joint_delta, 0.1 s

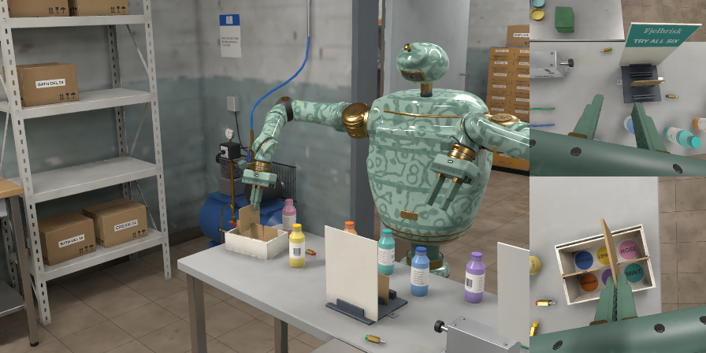R joints 57 97 -69 122 -123 65 12, 378 -460 139, 34 0 -94, 1 -100 0, 2. L joints 82 59 -61 125 -136 100 7, 475 215 295, 49 -22 -84, -43 -90 -1, 40. Torso joints 383. Base. Camera 1864 740 765, -76 -59 -26, -61 80 -3

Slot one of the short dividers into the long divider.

R480483478485480462526498 L500499499499500500500500 B500500500
